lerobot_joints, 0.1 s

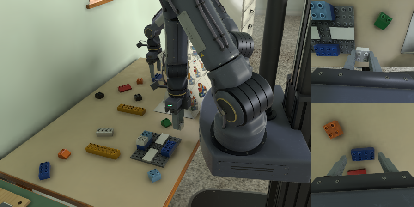R joints 43 40 7 83 -28 48 -9, 436 -516 45, 0 0 -100, -21 -98 0, 80. L joints -47 47 -1 127 -34 24 59, 257 -16 57, 0 0 -100, -34 -94 0, 30. Torso joints 476. Base. Camera 141 846 639, 20 -85 -49, -98 -18 -7
{"right_j1.pos": 43.1, "right_j2.pos": 40.2, "right_j3.pos": 7.0, "right_j4.pos": 82.6, "right_j5.pos": -27.7, "right_j6.pos": 48.0, "right_j7.pos": -9.0, "right_grip.pos": 73, "left_j1.pos": -46.8, "left_j2.pos": 46.8, "left_j3.pos": -1.1, "left_j4.pos": 127.2, "left_j5.pos": -33.9, "left_j6.pos": 24.0, "left_j7.pos": 59.4, "left_grip.pos": 28, "t1.pos": 475.5, "forward.pos": 0.0, "left.pos": 0.0, "turn_left.pos": 0.0}

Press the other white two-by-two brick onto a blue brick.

{"right_j1.pos": 43.2, "right_j2.pos": 40.2, "right_j3.pos": 7.0, "right_j4.pos": 82.6, "right_j5.pos": -27.7, "right_j6.pos": 48.0, "right_j7.pos": -9.0, "right_grip.pos": 73, "left_j1.pos": -40.0, "left_j2.pos": 40.2, "left_j3.pos": -3.4, "left_j4.pos": 132.1, "left_j5.pos": -35.8, "left_j6.pos": 23.9, "left_j7.pos": 53.8, "left_grip.pos": 0, "t1.pos": 475.5, "forward.pos": 0.1, "left.pos": 0.1, "turn_left.pos": 0.0}
